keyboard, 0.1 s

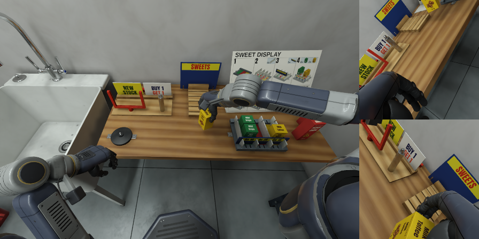R 112 468 399, 0 100 0, -40 0 91, 45, tips 15 14 124, 24 74 125, 6 75 125, -10 42 56, -22 42 51. L -246 513 188, 0 100 0, -51 0 -86, 14, tips 15 -32 124, 24 -61 126, 7 -60 125, -10 -40 66, -22 -40 59. Base. Camera 615, 0 78 62, 100 0 0

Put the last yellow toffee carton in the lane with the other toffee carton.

R> d21 r5 w1 q4 x15
